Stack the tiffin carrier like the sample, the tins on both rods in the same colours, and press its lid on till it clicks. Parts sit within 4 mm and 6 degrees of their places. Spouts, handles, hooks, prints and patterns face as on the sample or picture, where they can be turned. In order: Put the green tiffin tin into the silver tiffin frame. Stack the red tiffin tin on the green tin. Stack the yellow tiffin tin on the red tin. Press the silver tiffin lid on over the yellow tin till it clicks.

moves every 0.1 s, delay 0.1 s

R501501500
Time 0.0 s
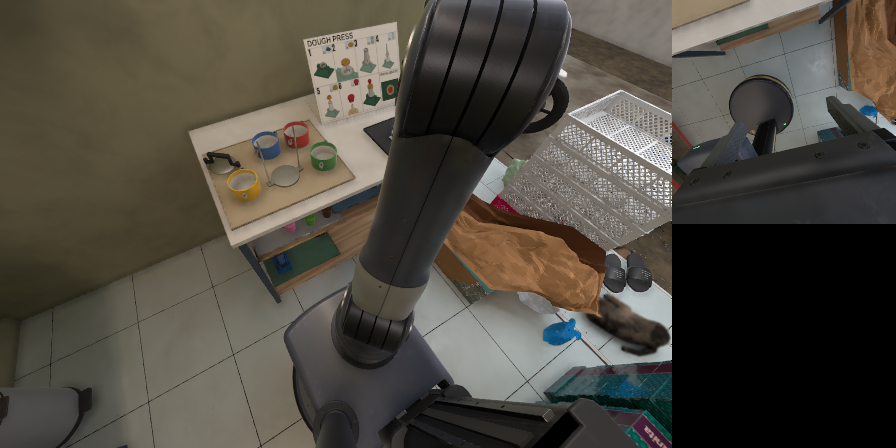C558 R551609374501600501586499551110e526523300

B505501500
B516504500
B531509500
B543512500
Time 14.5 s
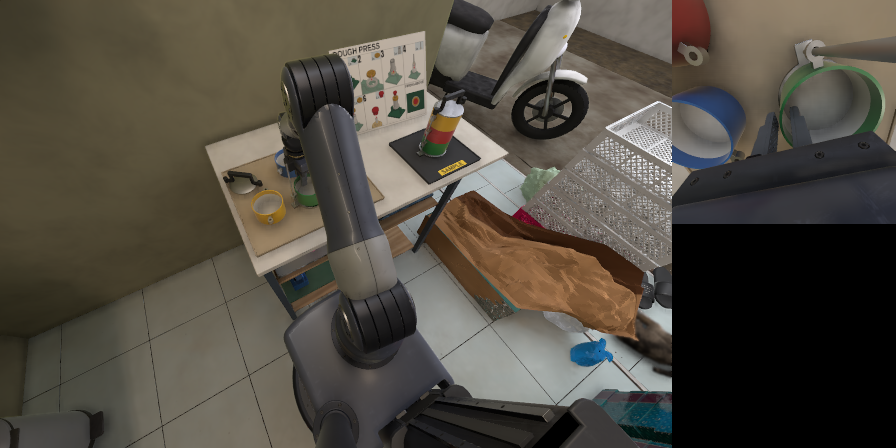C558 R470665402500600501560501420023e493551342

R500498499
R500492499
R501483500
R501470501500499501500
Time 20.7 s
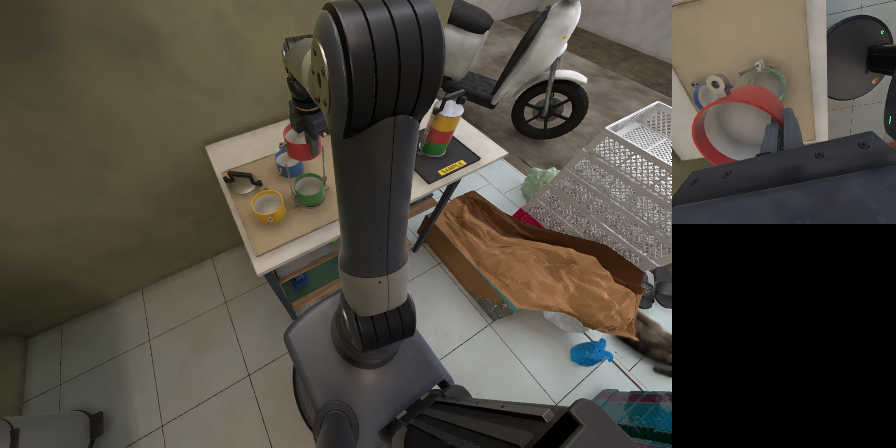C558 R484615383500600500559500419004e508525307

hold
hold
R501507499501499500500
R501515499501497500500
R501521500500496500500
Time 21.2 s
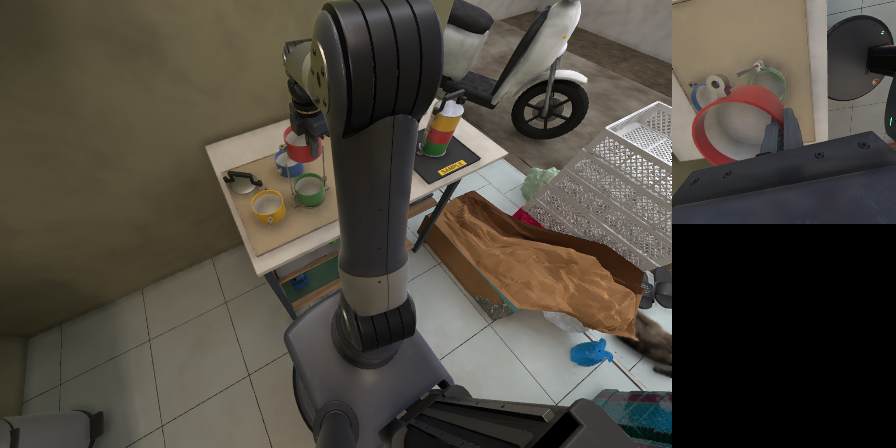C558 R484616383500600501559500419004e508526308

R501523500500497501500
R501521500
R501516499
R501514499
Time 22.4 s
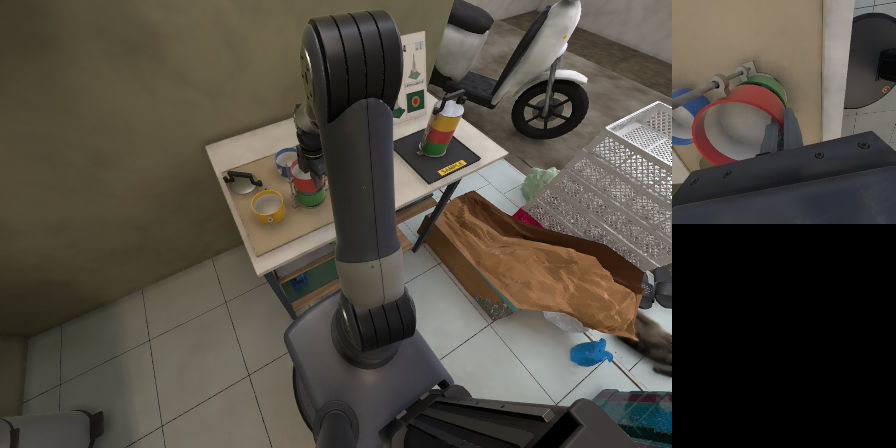C558 R485648383500600501562500422004e504533322

R500509499
R500505499
hold
hold
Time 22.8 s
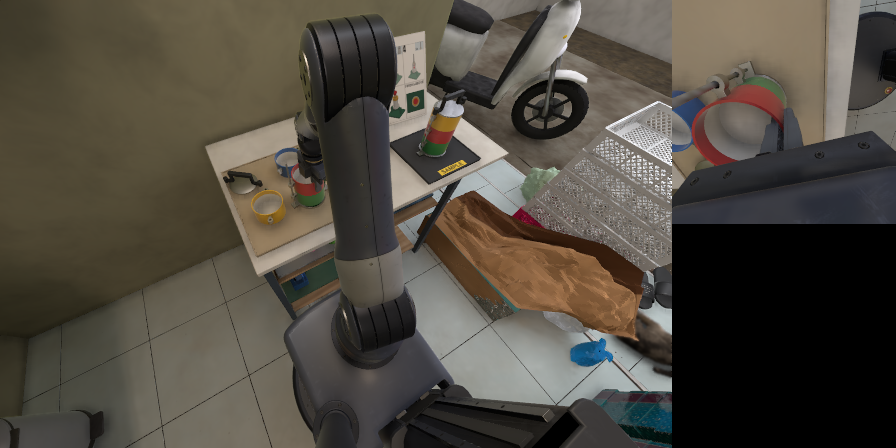C558 R485652383500600501562501422004e503534324

R501500500500500500522
hold
hold
hold
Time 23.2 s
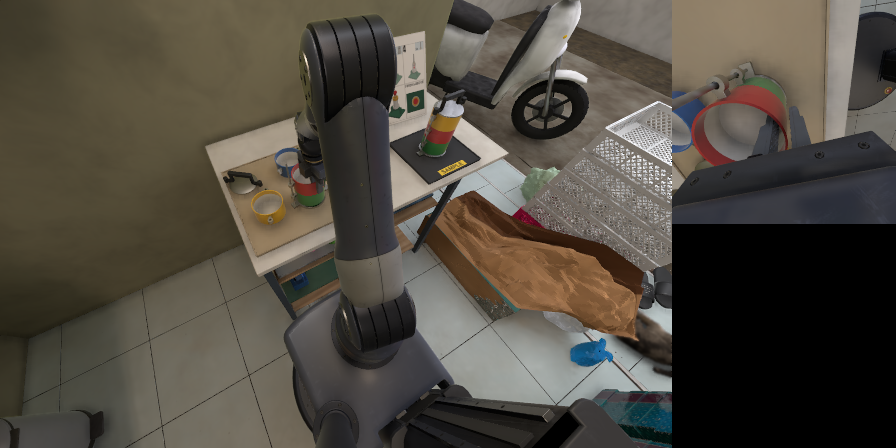C558 R485652383500600501562501422022e503534325

hold
hold
R500495499
R500487499
R500476499500499500500
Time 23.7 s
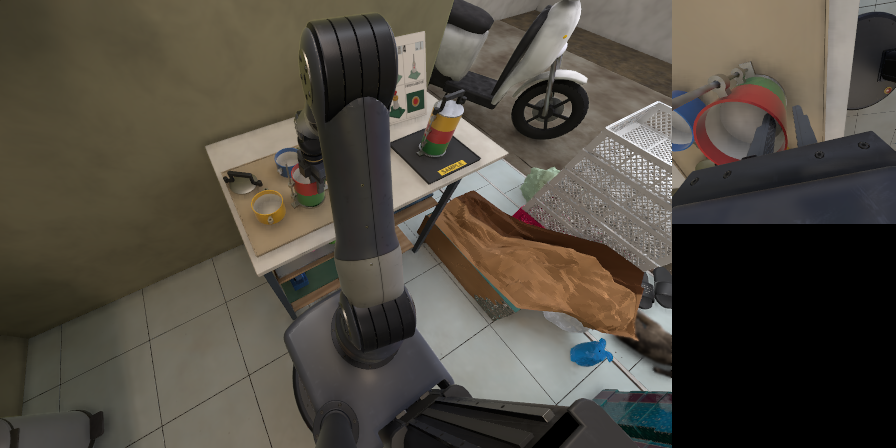C558 R485650383500600501562501422026e503534324

R499465498500496500500
R491465491500492500500
R480477478500487500500
R472490471500484499500
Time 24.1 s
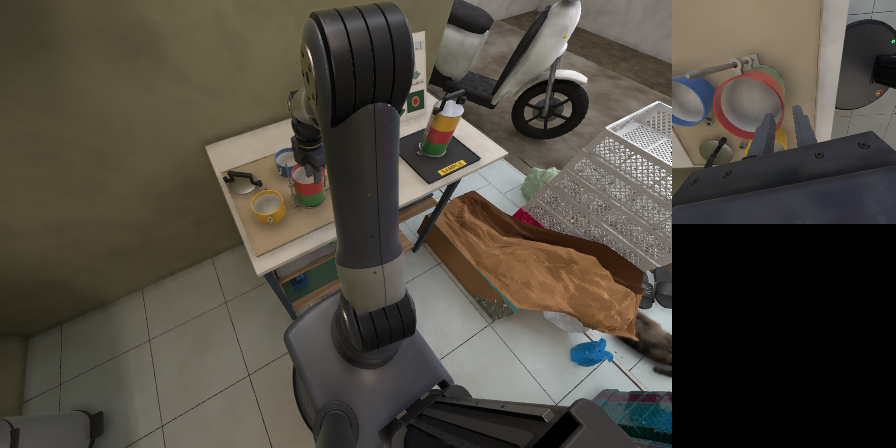C558 R481637380500600501569501428026e504530316

R470500471500483499500
R470505474500483500500
R469506478500483501500
R467506485499483500500
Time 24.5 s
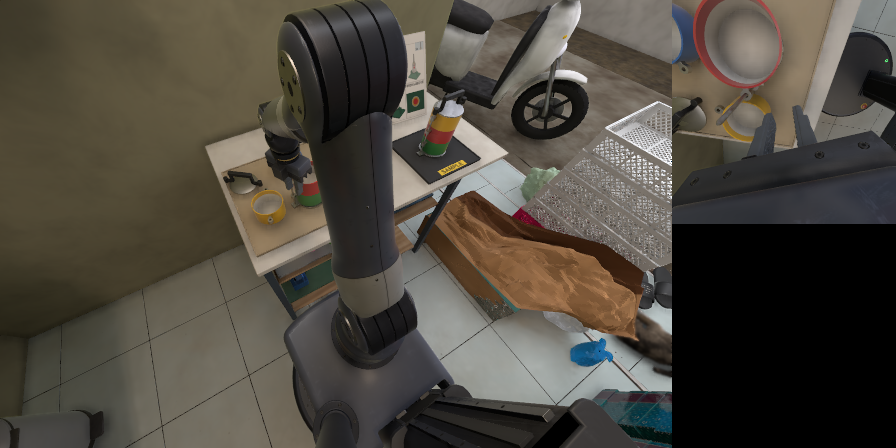C558 R468637368501600501585500448026e501527309

R464507491499483500500
R464507499500483501500
R464507505500483501500
R464507511500483500500
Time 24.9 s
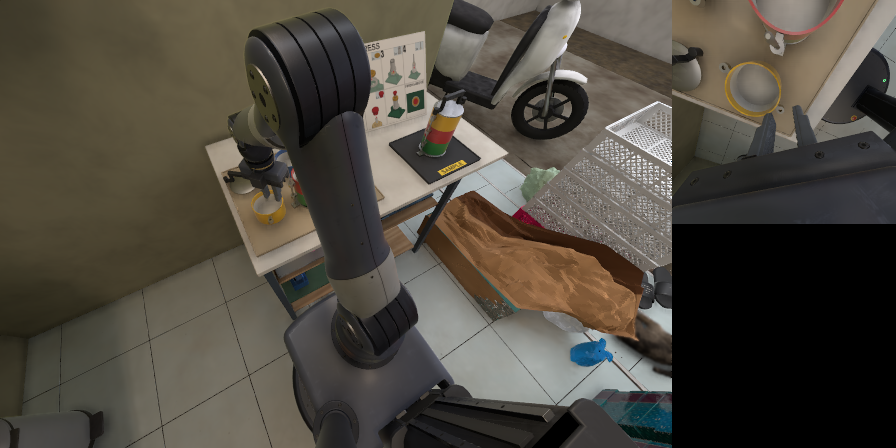C558 R452640365500600501596500472026e493530311

R464507516500483500500
R467511517500483500500
R470519516500484500500
R479522512500488501500
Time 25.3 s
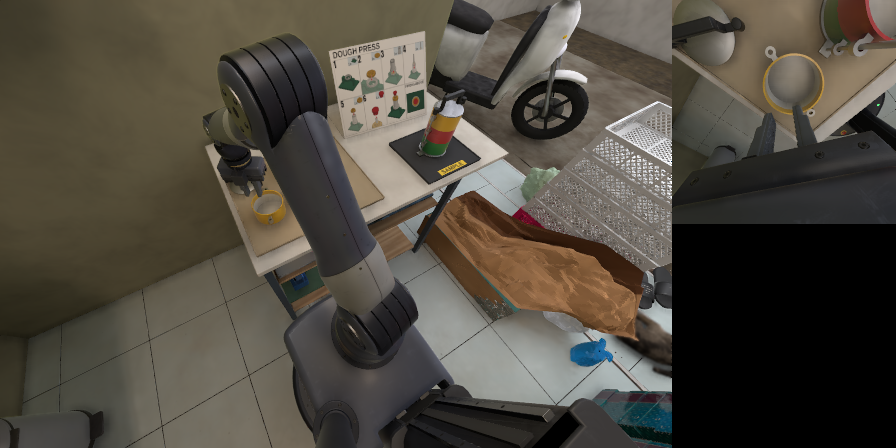C558 R437645372501600501600499498026e483537318

R490519506500493501500
R498513501501496501500
hold
hold
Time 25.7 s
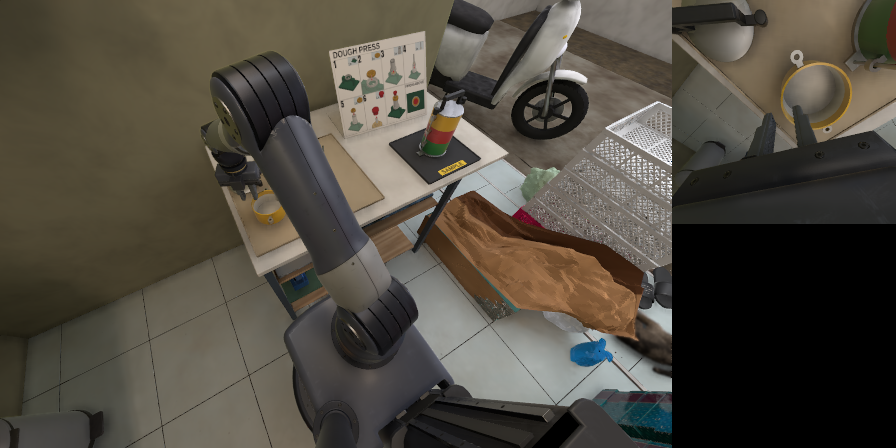C558 R432653374500600501600500508026e477543323

hold
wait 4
R502499500
hold
hold
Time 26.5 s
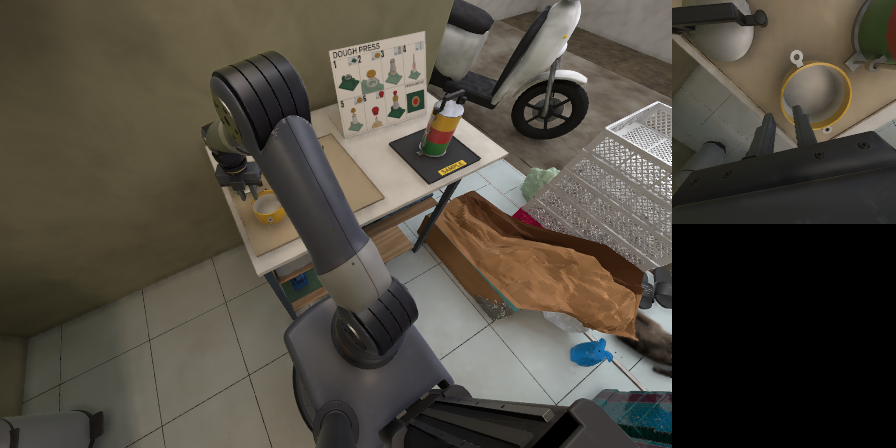C558 R432652374500600502600500508026e477543323

hold
R499508499499500500500
R498518499
R499526499
R500528499
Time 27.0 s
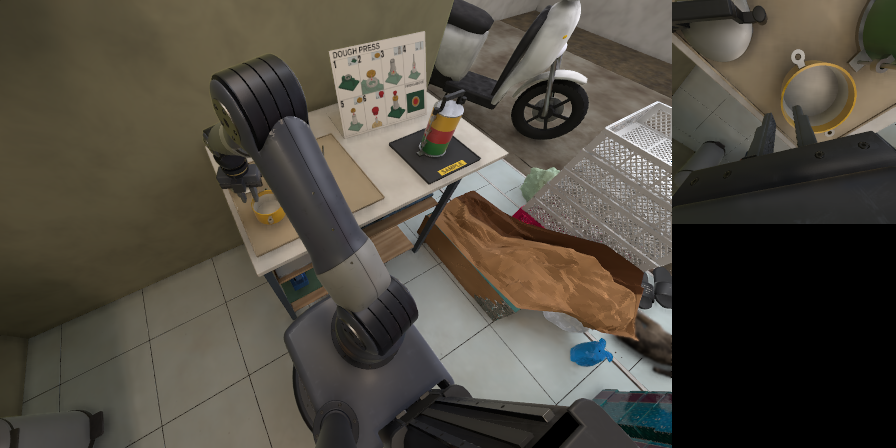C558 R432656374500600501600500508026e476545325

R501524499
R501516499
R502508500
R501502500
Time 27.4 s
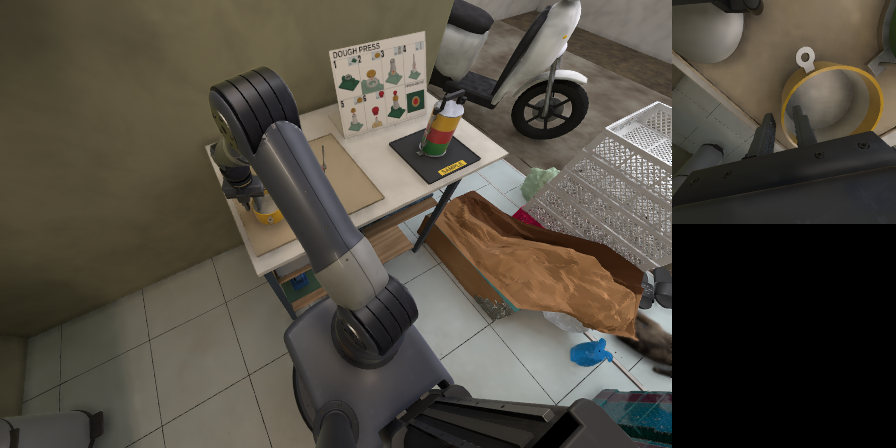C558 R432667374500600501600500508026e472550328

hold
hold
R501499499500500500474
hold
hold
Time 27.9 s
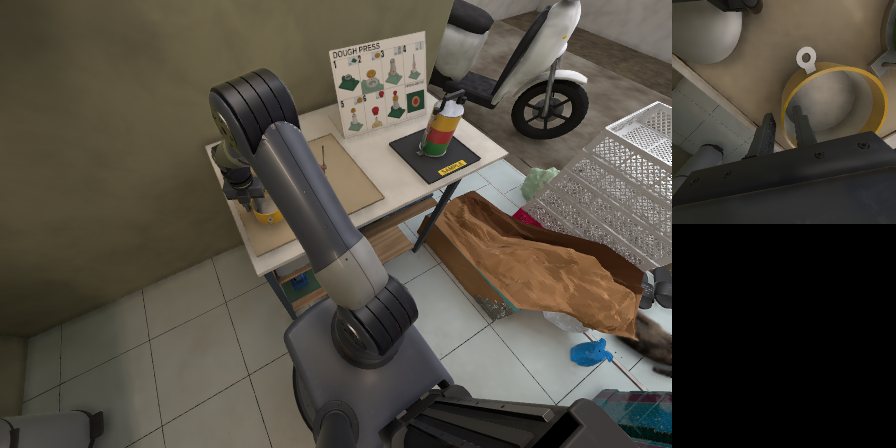C558 R432668374500600501600500508026e472551328

hold
hold
hold
R501498500
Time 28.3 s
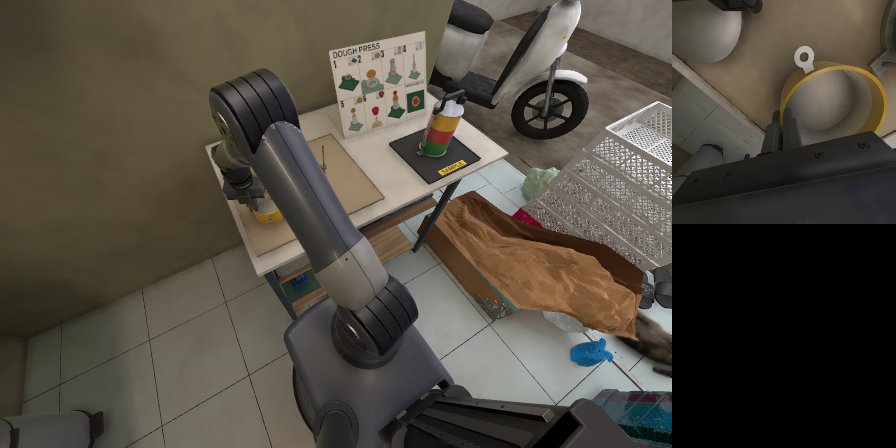C558 R432668374500600501600500508002e472550328

R501491500
R501481500500502500500
R501468500500507500500
R501458500500511500500
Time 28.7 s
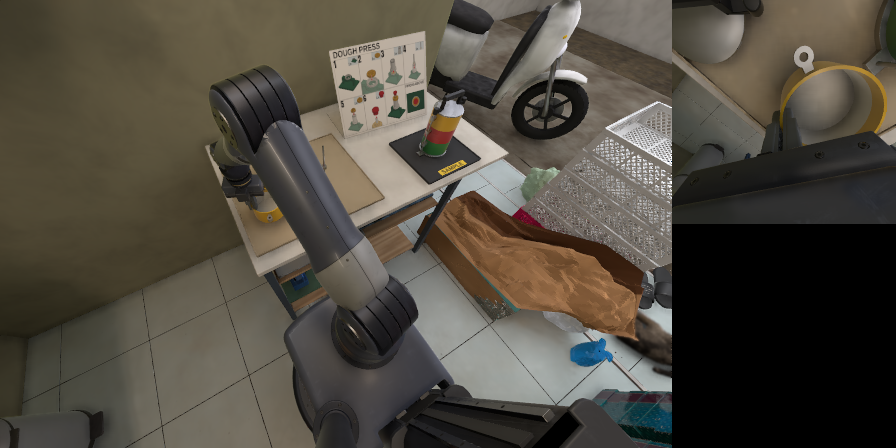C558 R432665374500600501600500508002e473549327

R501452500500514500500
R501451500500517500500
R501452500500518500500
R502454501500517499500
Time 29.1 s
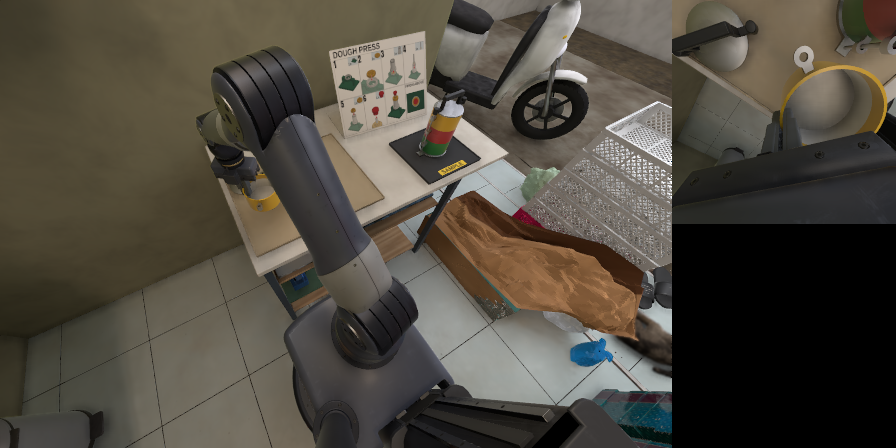C558 R432647374500600501599500489002e479540321

R505456504500517499500
R509458507500517500500
R515463510500517500500
R520467514500517500500
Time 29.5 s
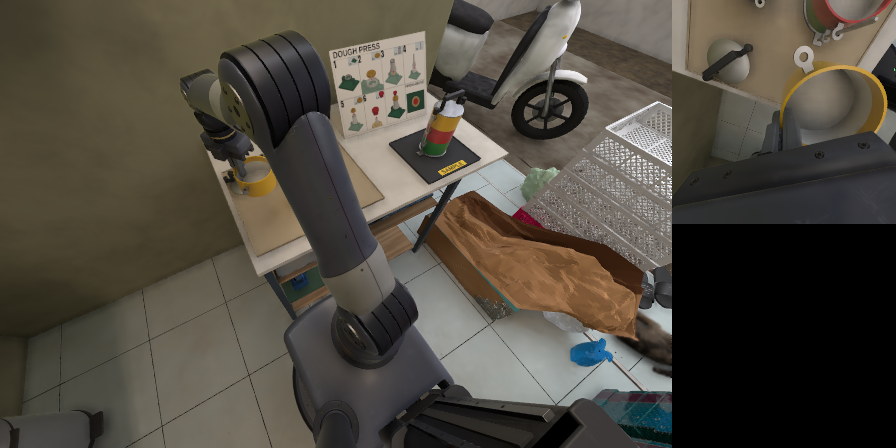C558 R434625376500600500592500460002e485535316

R526473519500517500500
R530480522500517500500
R533487524500517500500
R535492525501517499500
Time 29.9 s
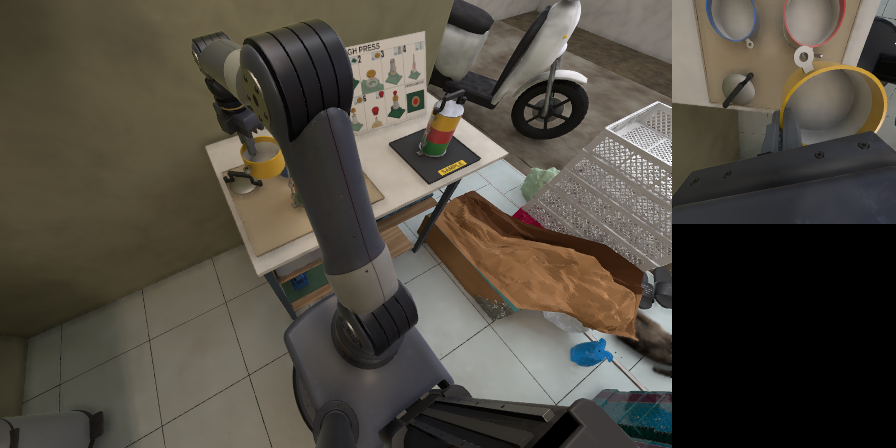C558 R444613384500600500578500437002e491533317

R538496527500517499500
R538499528500517500500
R537502527500516500500
R533505523501513500500
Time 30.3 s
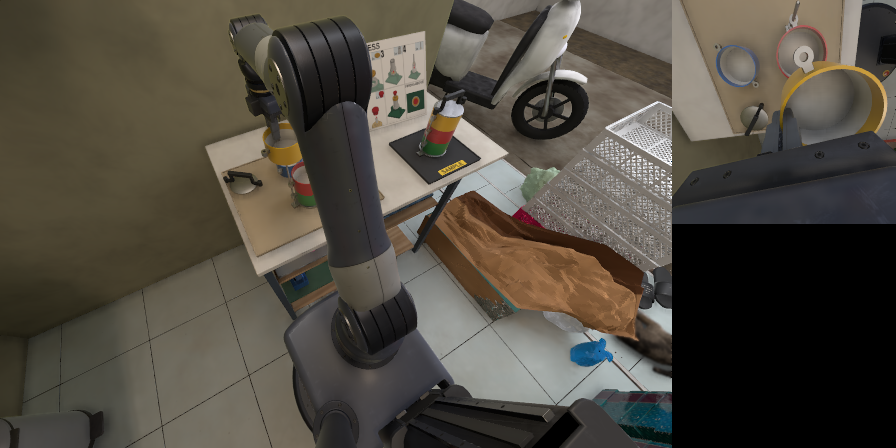C558 R460611396500600500559500419002e496534322

R524508516501510499500
R515509509500506499500
R506505504500503500500
R502501501
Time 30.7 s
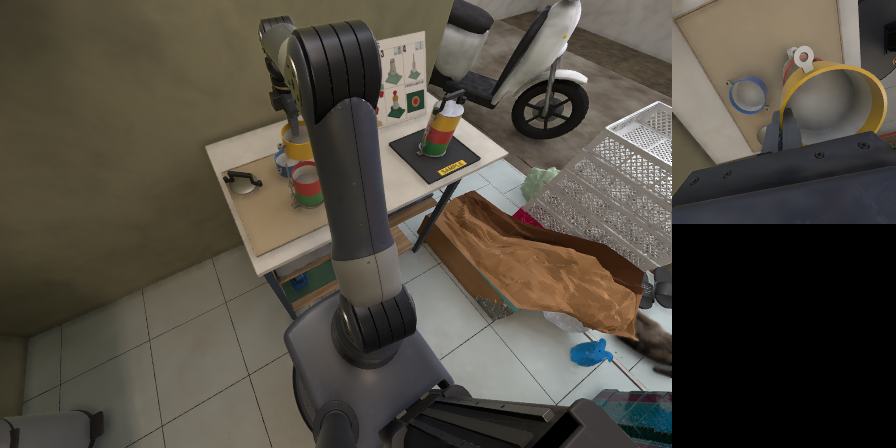C558 R471615403501600500546500411002e499536326

hold
hold
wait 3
R500499498
hold
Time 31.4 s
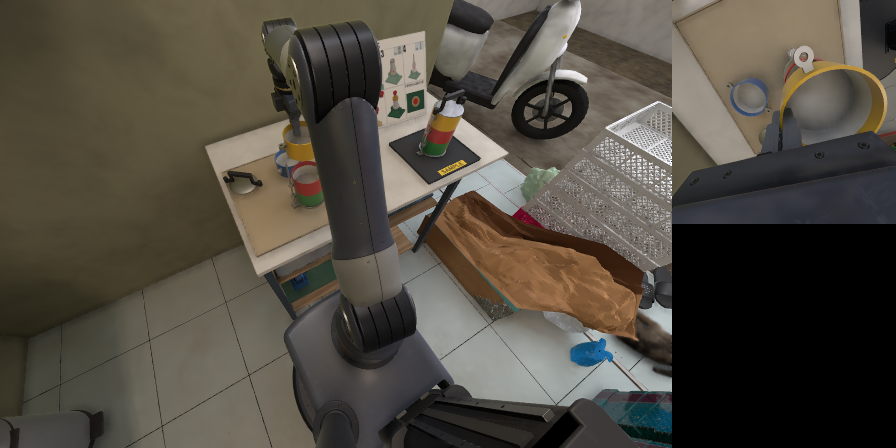C558 R471615404500600501545501411002e499537327

hold
hold
R502507498
R503515497
R503521497
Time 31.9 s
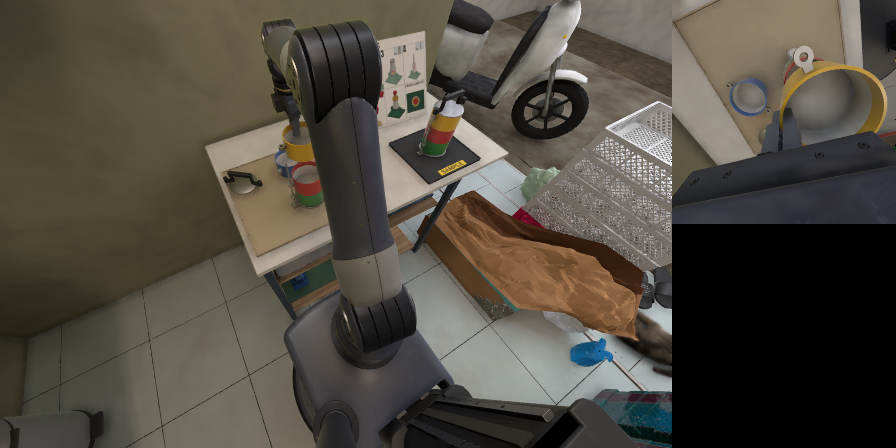C558 R471617404500600501545501411002e499537327

R503523498500501500500
R502520499
R501515499
R500513499
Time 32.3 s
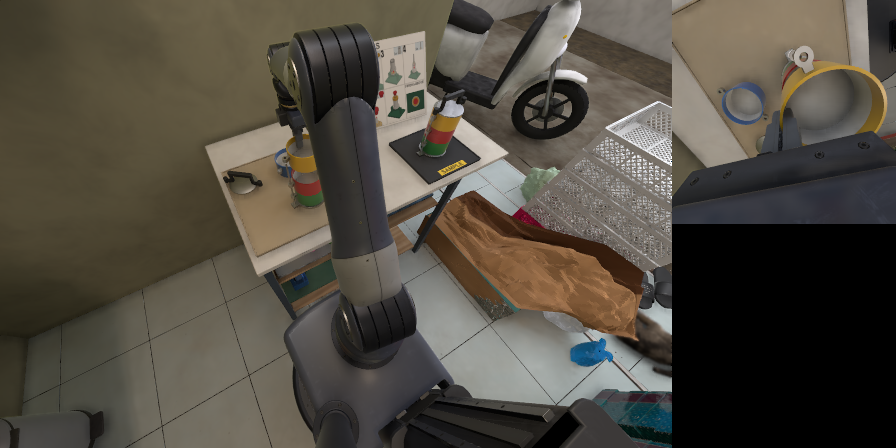C558 R472626403500600501544500410002e499538328

R501514498
R501516499
R501517499
R501514499
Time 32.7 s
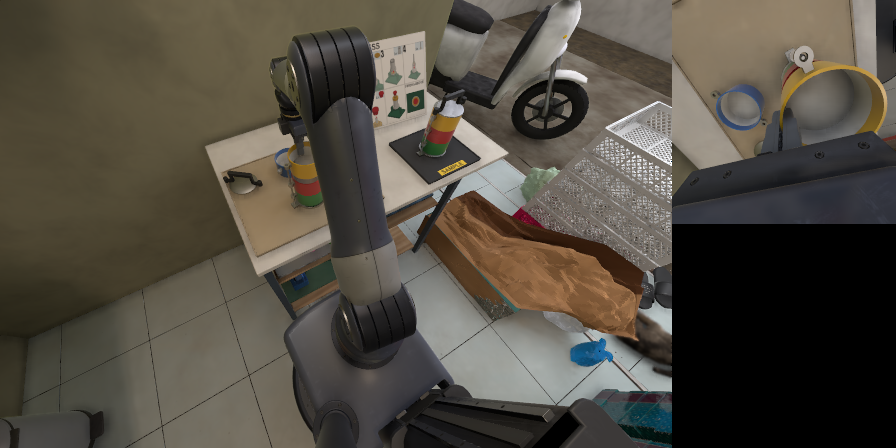C558 R472633403500600501544501410002e498540330

R501509499
R501504499
hold
hold
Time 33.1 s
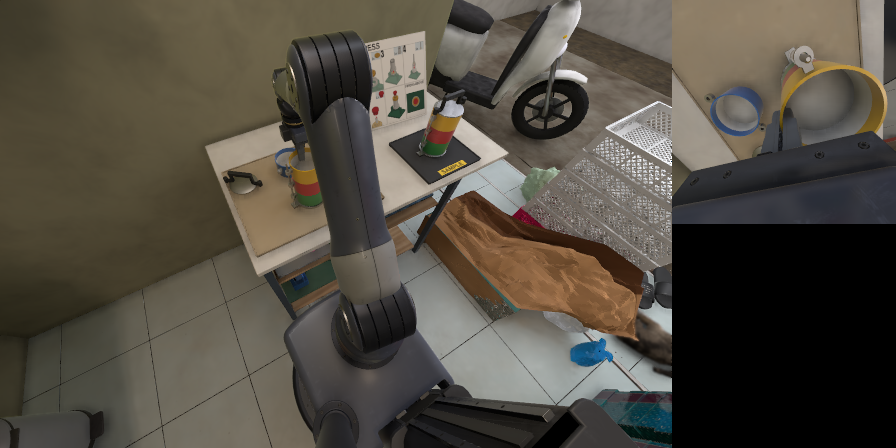C558 R472638403500600501544501410002e498541332

R501501499500500500540
hold
R500500499
hold
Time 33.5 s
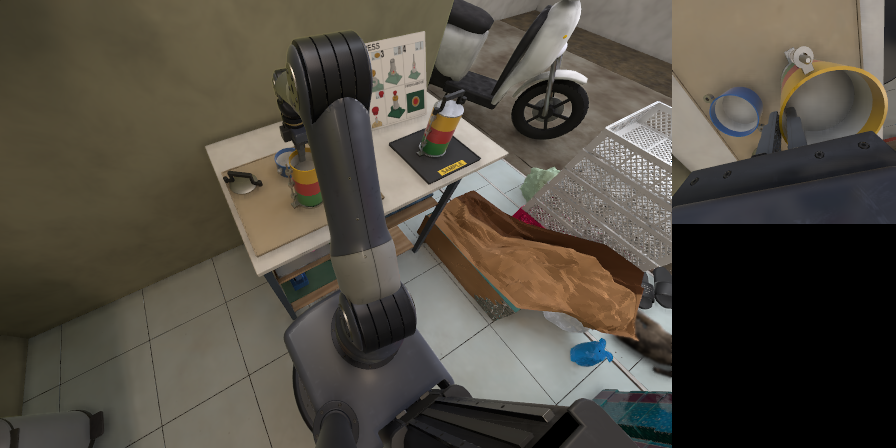C558 R472638403500600501544500410015e498541332

hold
hold
hold
hold
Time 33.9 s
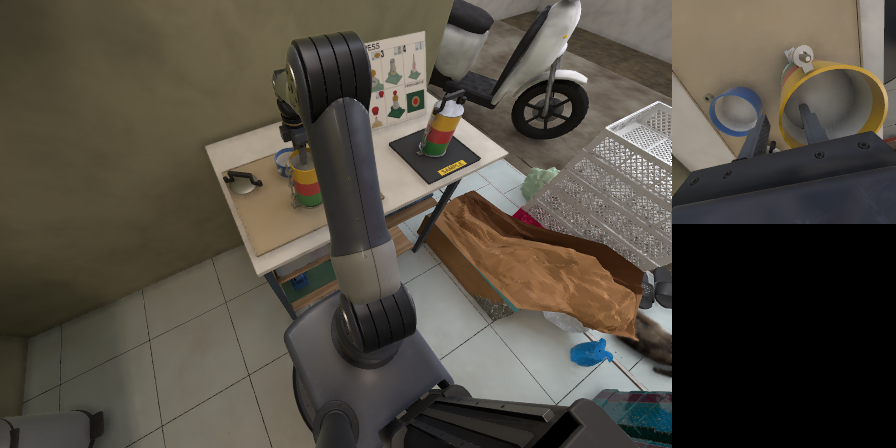C558 R472638403500600501544500410042e497541332

R501494500
R501486500
R499476499500501500500
R495466500500502500500
R483468501500504500500
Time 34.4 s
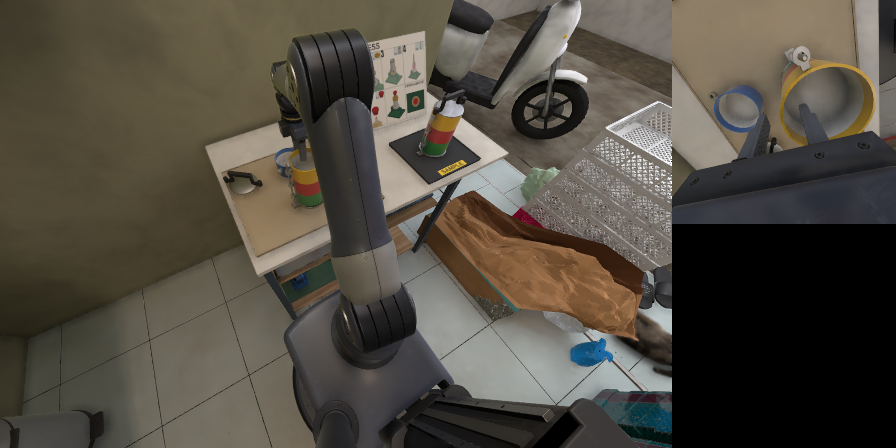C558 R472632403500600501543501410042e498539330

R466483502500508500500
R454498502500511500500
R452506502500512500500
R452509502500513500500
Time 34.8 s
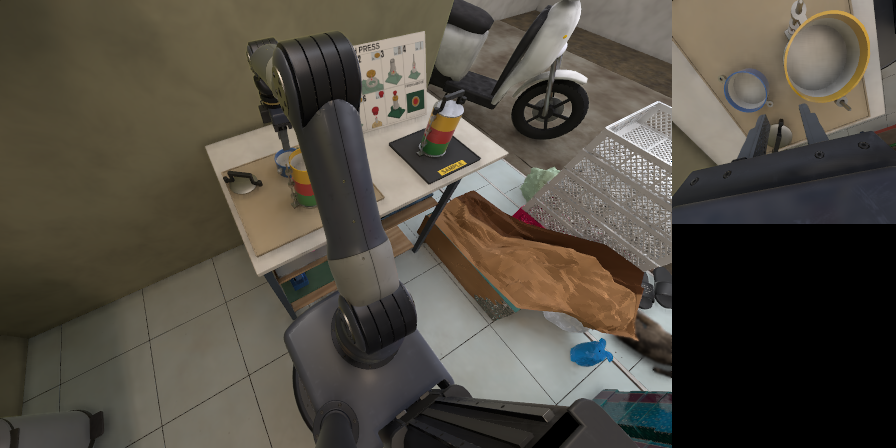C558 R461624404500600501535501406042e492541331

R452512502500514500500
R452514502500514501500
R455516502500513501500
R457521502501513500500
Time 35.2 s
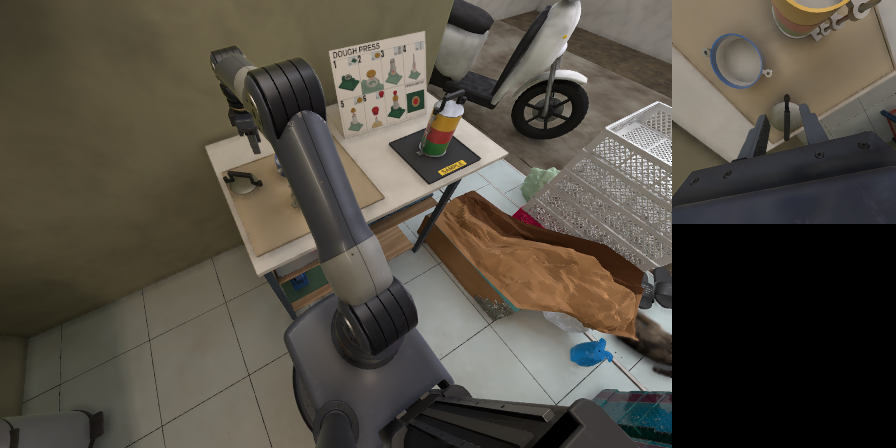C558 R437629405501600500513500401042e481551336

R461528502501513500500
R468533502500512501500
R478537501500510501500
R488534500500508501500
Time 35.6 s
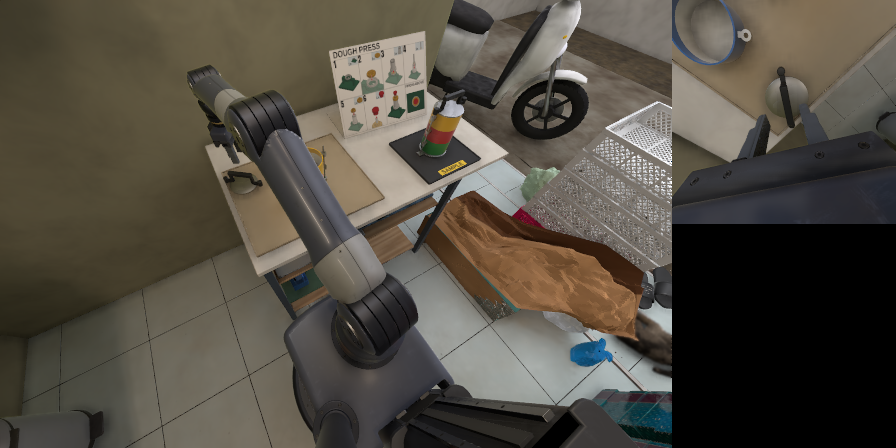C558 R421639406501600500496500400042e470566340

R496524499501505500500
R500514500501502500500
hold
hold
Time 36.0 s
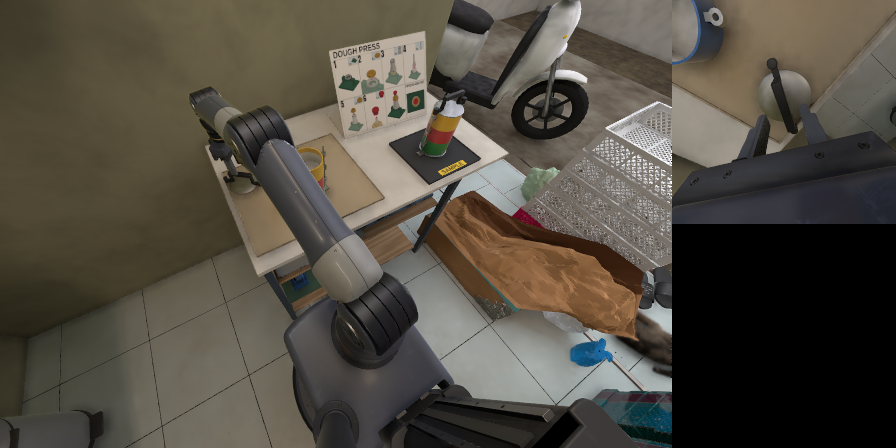C558 R416652406501600501485501401042e466572342

hold
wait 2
R502499500
hold
hold
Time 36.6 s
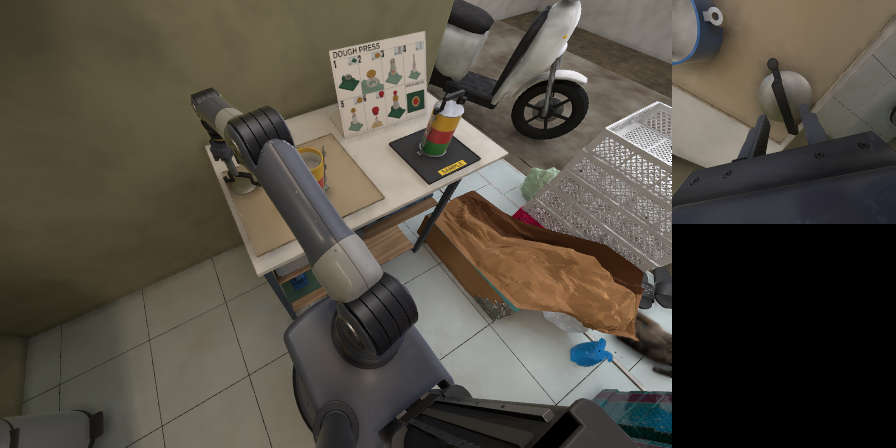C558 R416653407500600501485501401042e466572342

hold
R500508499500500501500
R500518499
R500526499
R500527499
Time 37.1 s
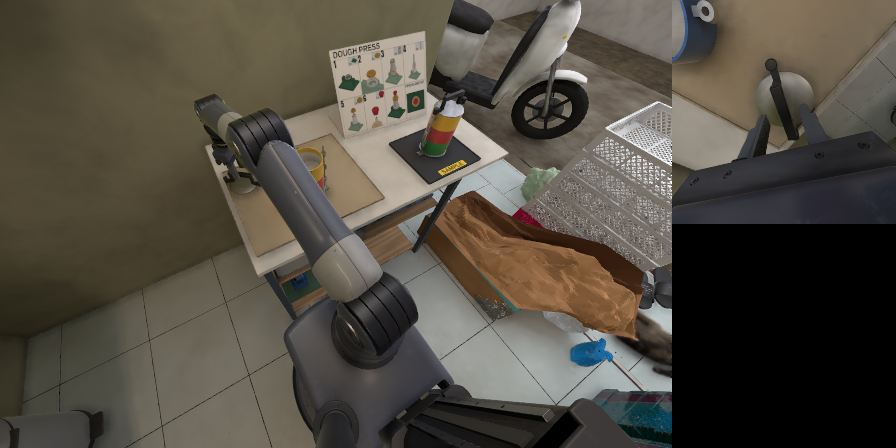C558 R416659407500600501485501401042e466574343

R501525498
R501517499
R501508499
R501501500
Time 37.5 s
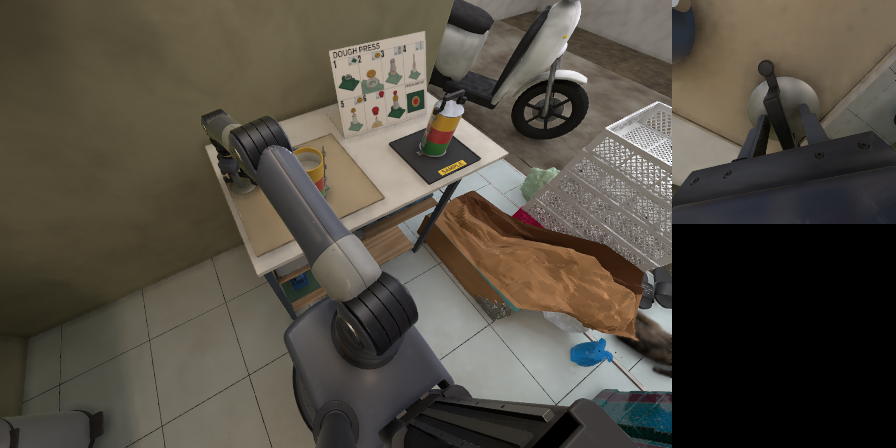C558 R416669406500600500485500401042e465579344

hold
hold
R501499499499500500460
R501499499499500500460
R501499500500501500460
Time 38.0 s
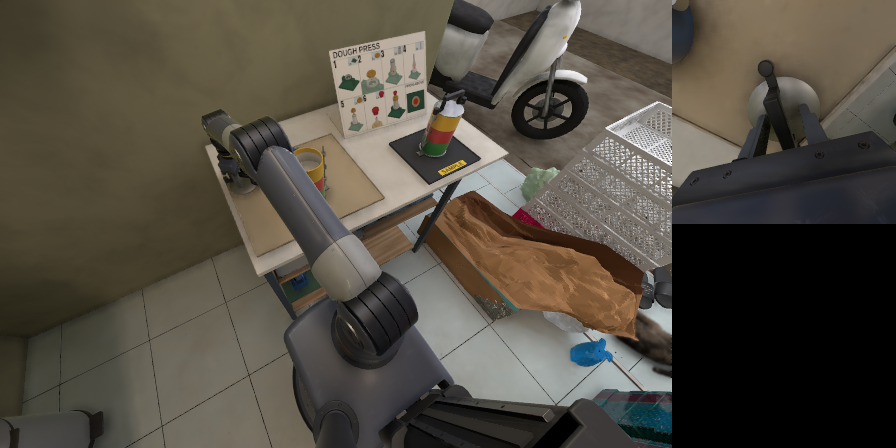C558 R416668406500600500485500401042e465579344

R501499500500501500467
hold
hold
R501498499
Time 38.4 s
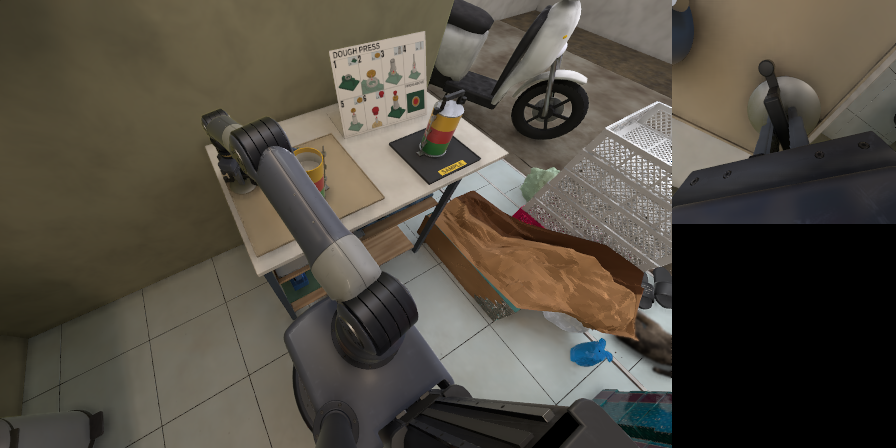C558 R416668406500600500484500401014e465579345

R501490499500499500500
R501479500500498501500
R501465500501495501500
R503454499500492500500
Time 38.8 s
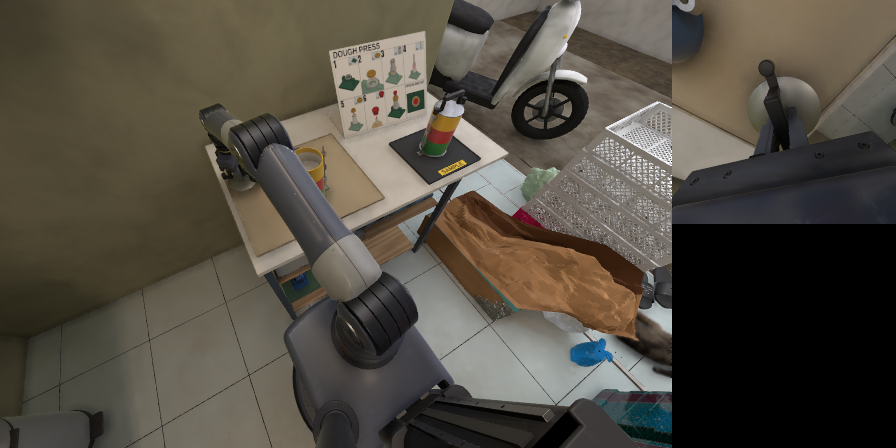C558 R416662406499600500487500401014e465577344

R506448498500490500500
R512449498500489500500
R520451496500487500500
R527454494500486500500
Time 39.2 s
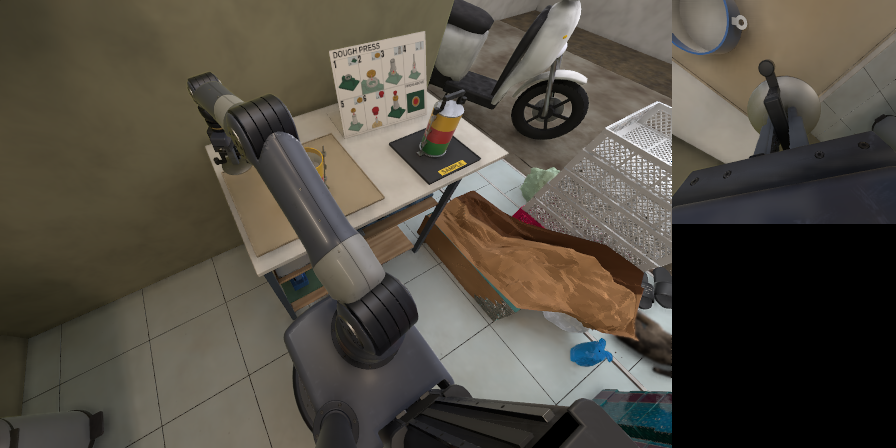C558 R418643406499600500500500400014e469566340

R535461492500487500500
R541467491500487500500
R545472489500486500500
R548475488499486500500
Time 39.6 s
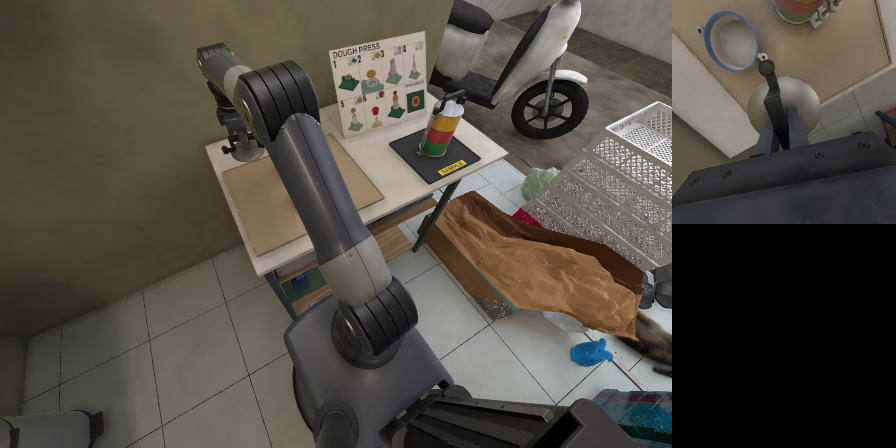C558 R435625402499600501524501403014e480550334

R549478489499487500500
R548479489500487499500
R549480488500487499500
R549483488500488500500
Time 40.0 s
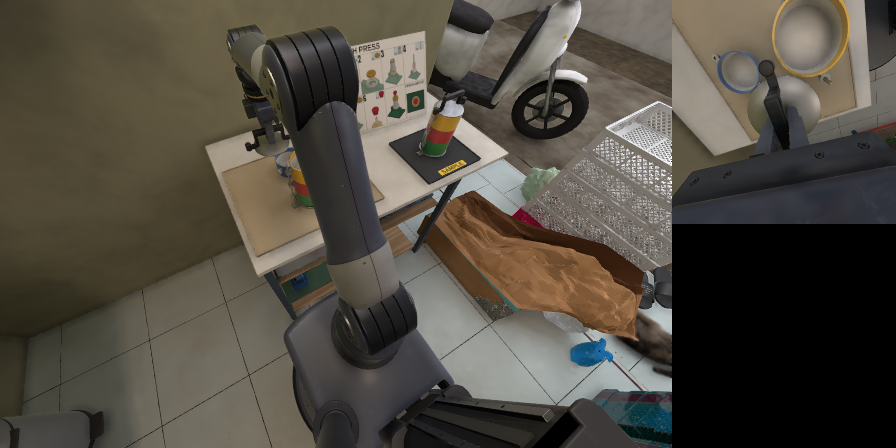C558 R453616398499600500541501409014e492538325

R548490489500489500500
R544498490500490500500
R529507493500493500500
R514513496500496499500
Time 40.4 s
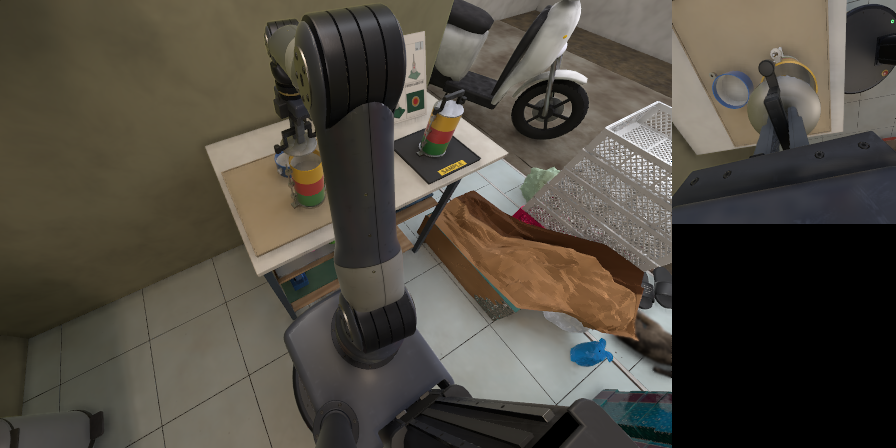C558 R476613393499600500557501418014e503530317

R504510498500498499500
R501503499500499500500
hold
hold
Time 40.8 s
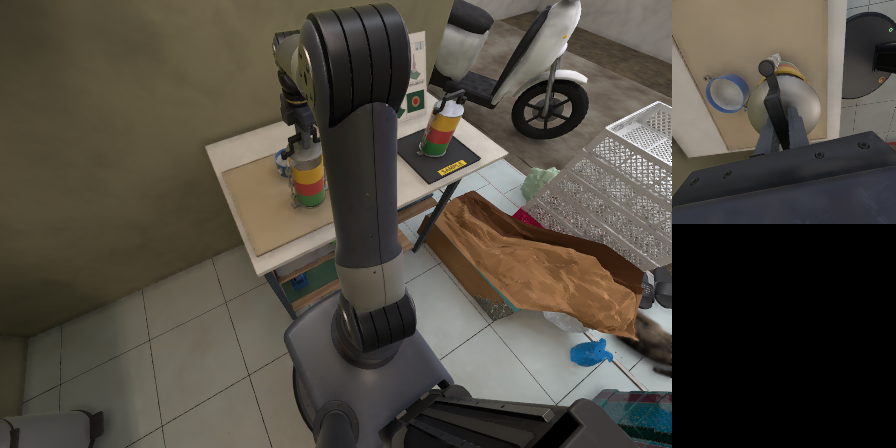C558 R478616392499600500560501420014e504530317

hold
hold
R500500500
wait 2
R500499499
hold
R501500499
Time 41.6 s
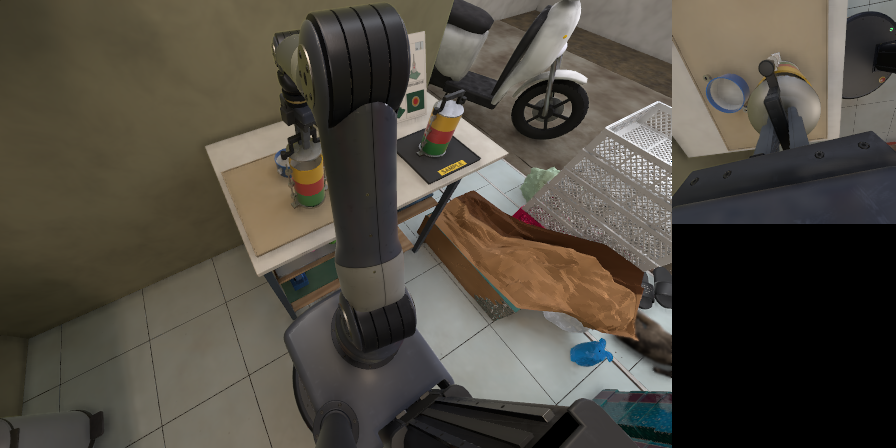C558 R477616392499600500560501420014e504530317

R501506500
R501513500500499499500
R500515500
R500513500
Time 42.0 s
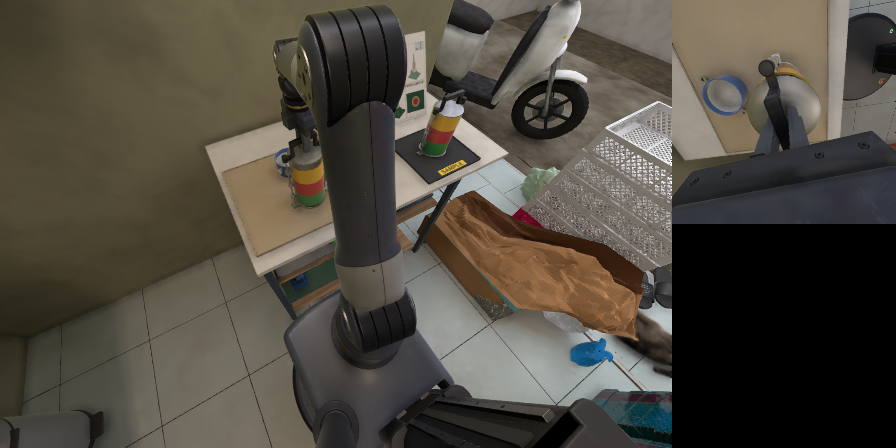C558 R477620392500600500561500420014e503531318

R501512499
R501509499
R500505499
R500501499
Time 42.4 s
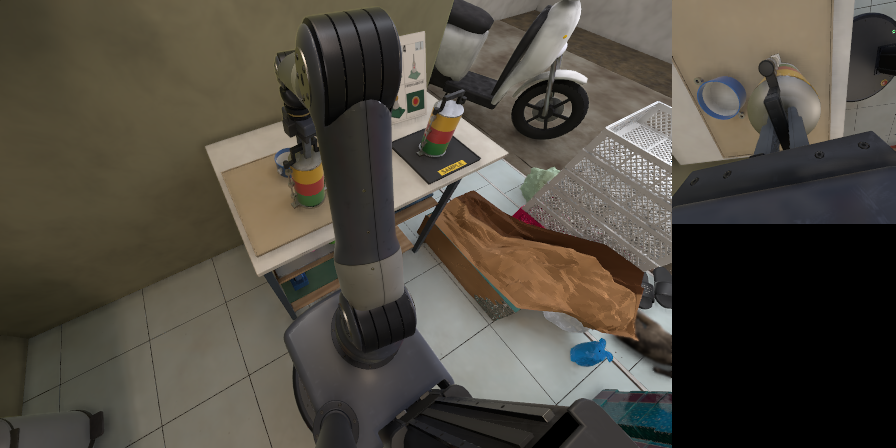C558 R477625392500600500561500420014e503532320

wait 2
R500505499
R500509499
R500513499
R500516498
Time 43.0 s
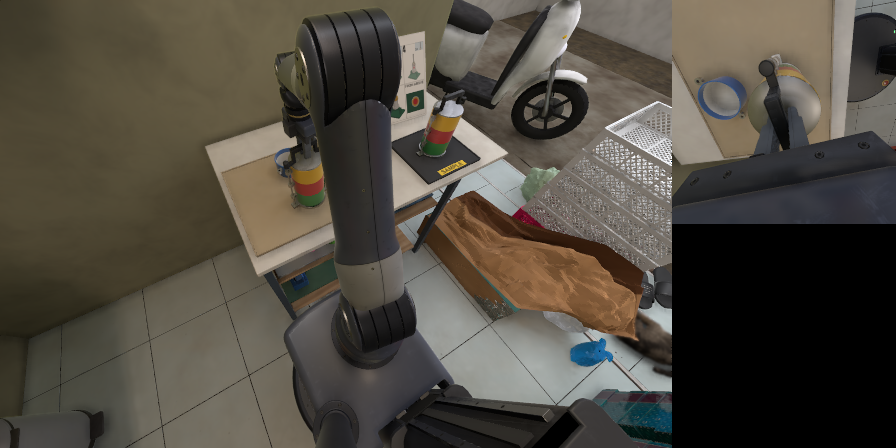C558 R477625393500600501561500420014e502532320

hold
R500514498
R501506498
R501500499
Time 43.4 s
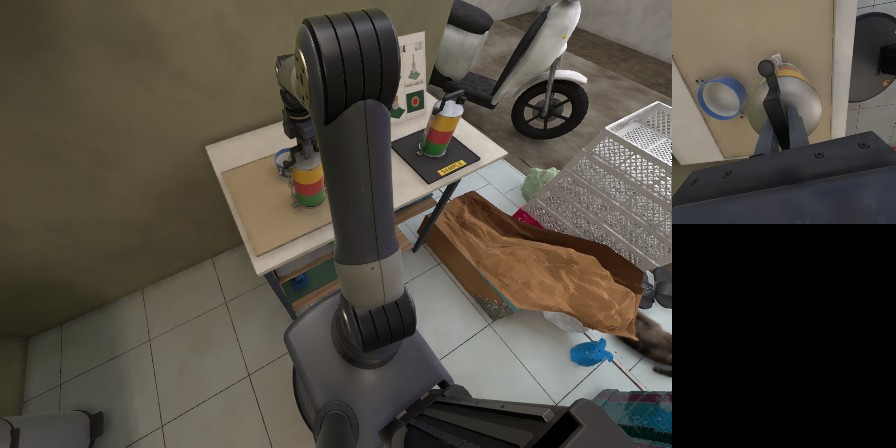C558 R477626393500600501561501420014e502532321

R500496499
R500492499
hold
R501493499
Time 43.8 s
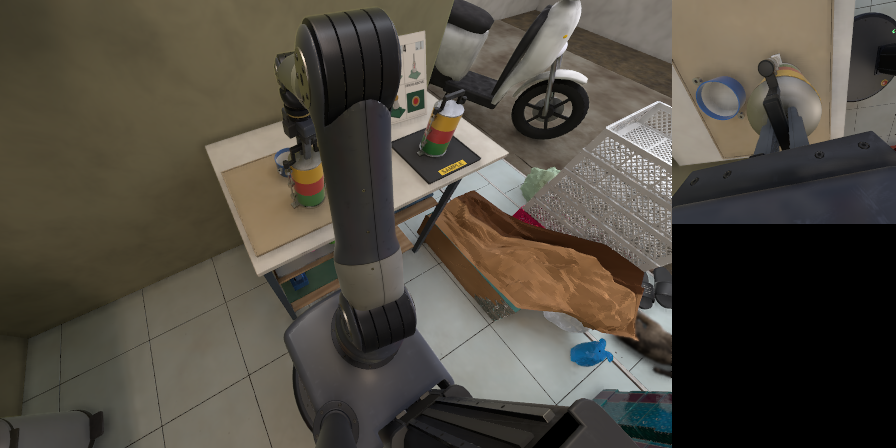C558 R477625392501600500561499420014e503532320

hold
hold
hold
R500498500
R500500499
